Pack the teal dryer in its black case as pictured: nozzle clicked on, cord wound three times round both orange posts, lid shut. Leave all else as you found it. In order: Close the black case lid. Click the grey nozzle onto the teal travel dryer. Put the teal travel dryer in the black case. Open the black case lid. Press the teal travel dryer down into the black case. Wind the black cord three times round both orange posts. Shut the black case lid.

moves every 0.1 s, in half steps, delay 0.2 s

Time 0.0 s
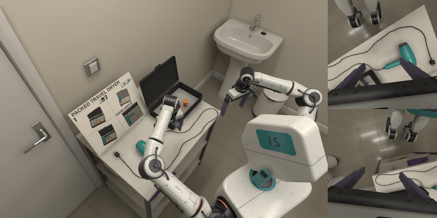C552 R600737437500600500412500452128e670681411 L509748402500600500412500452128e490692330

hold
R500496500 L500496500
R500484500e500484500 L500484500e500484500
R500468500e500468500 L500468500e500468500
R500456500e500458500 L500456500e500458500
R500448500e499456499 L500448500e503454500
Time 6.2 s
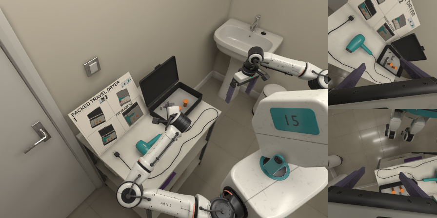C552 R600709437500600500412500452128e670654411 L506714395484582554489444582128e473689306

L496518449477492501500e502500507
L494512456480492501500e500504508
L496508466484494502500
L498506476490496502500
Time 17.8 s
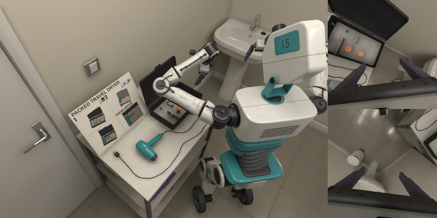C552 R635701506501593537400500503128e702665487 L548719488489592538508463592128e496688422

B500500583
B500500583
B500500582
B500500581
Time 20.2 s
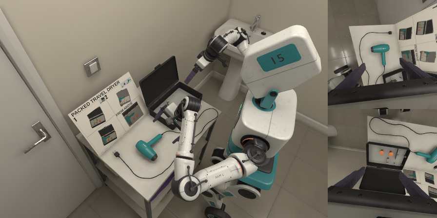C552 R541701470472593523436500423128e604663509 L502720389463592515432463563128e521687310

R418480544490500490500e473478464 L481570523500504500500
R414478548490500490500e455496458 L480574525500506500500
R418480547493500490500e445502451 L479568522
R423484541494500492500e440502441 L481562520501504501500
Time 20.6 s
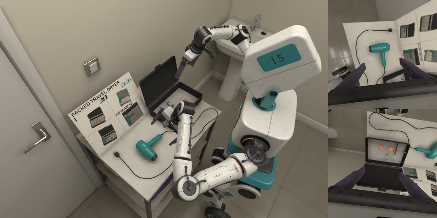C552 R526697478480597516436500423128e598658502 L499734393464592515434463565128e520693311

R442488530494500495500 L485548516501504501500
R458492521497500497500 L492534512
R478494512 L496518507
hold
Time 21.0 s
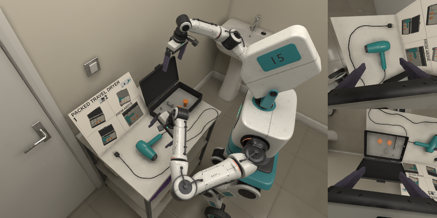C552 R510694486487599510436500423128e587659490 L495747398464592517436463567128e519698312

R499500501
hold
R499500501500500500460
R492504506501500501460
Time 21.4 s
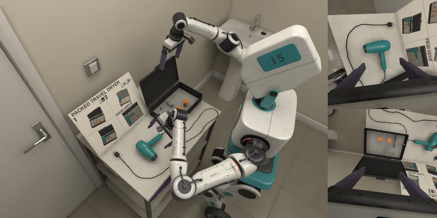C552 R510693487486598511436500423128e586659488 L495747398464592517436463567128e519698313

R482510513504500504460
R466520528506500508460
R450528541510500512480
R441534549512500514500
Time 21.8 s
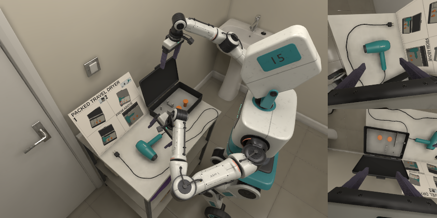C552 R507695489484598513436500423088e585660488 L495747398464592517436463567128e519698313

R438536549513500515500
R449536540512500514500
R464536529509500511500
R483536515e508512521
